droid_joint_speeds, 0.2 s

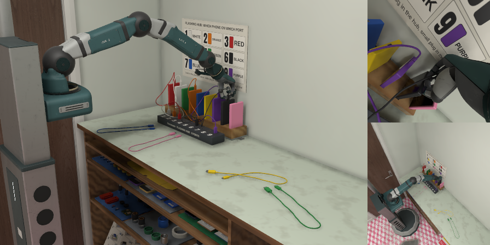R joints 6 65 60 15 -10, 816 -77 167, 6 -12 -99, 100 3 6, 2, tips 17 34 106, 18 57 108, 7 45 63. Torso joints 741. Base. Camera -550 -1573 732, 56 76 -32, 80 -60 -1

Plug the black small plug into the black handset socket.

[0.00, -0.07, 0.01, 0.07, 0.12, 0.99, 0.000, 0.000, 0.000, 0.000, 0.000, 0.000, 0.000, 0.000, 0.000, 0.000, 0.000, 0.000, 0.00]
